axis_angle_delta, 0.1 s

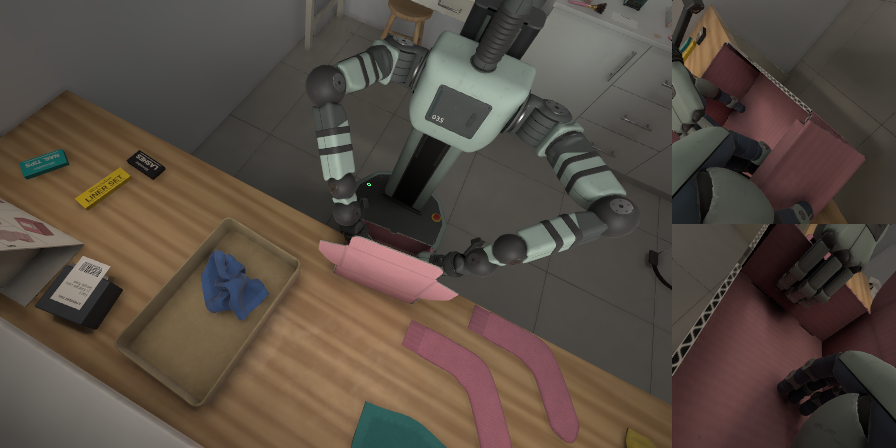R 516 -36 755, 0 1 -100, 25 97 1, 62, tips 13 3 104, 17 76 105, 3 79 105, -11 76 102. L 473 119 775, 0 7 -100, -9 99 7, 15, tips 13 -31 102, 18 -58 105, 4 -58 105, -10 -58 101. Base. Camera 915 -48 1664, -44 -11 -89, -45 88 11

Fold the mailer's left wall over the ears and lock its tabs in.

right position: -0.2 -0.5 -0.9; rotation: -0.87 0.46 -0.17 2.0; gripper: 4.7; thumb: 0.0 0.0 0.0; index: 0.0 0.0 0.0; middle: -0.1 -1.0 0.1; ring: 0.0 0.0 0.0
left position: 0.1 0.0 0.4; rotation: -0.79 -0.45 -0.42 0.3; gripper: 0.0; thumb: 0.2 -1.9 -0.8; index: -0.1 1.8 -0.6; middle: 0.0 0.8 -0.2; ring: 0.0 0.2 0.0
base: 0.0 0.0 0.0
